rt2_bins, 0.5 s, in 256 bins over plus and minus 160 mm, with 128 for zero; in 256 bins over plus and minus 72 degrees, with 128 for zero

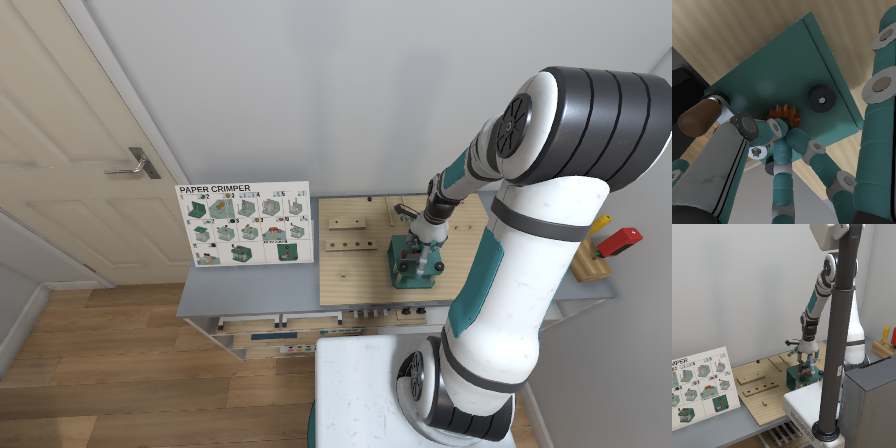R 456 -97 171, 0 0 -100, 2 -100 0, 3, tips 0 -9 145, 106 -34 136, 7 8 146, -7 8 146, -102 -34 138. Base. Camera 15 183 905, 59 -3 -81, -5 -100 0

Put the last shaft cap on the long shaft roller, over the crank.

0 128 128 143 128 128 128 223 128 114 133 133 126 123 135 139 133 121 138 132 120 125 121 128 128 128
